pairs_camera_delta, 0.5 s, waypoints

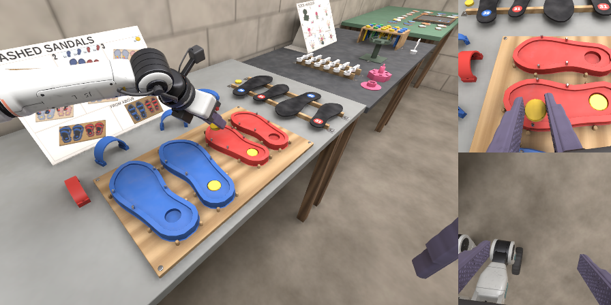R 332 167 286, 0 75 66, 96 17 -20, 128. L -37 -85 610, 37 19 91, 83 36 -41, 30. Base. Camera 435, 0 -75 -66

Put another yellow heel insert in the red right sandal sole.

R: position x=+0 y=+0 z=+0 rotation rx=-0.1 ry=-0.1 rz=+0.1 | L: position x=+131 y=-10 z=+37 rotation rx=+0.3 ry=+11.9 rz=+10.2 grip=-30 | base forward=+0 left=+0 turn_left=+0.0
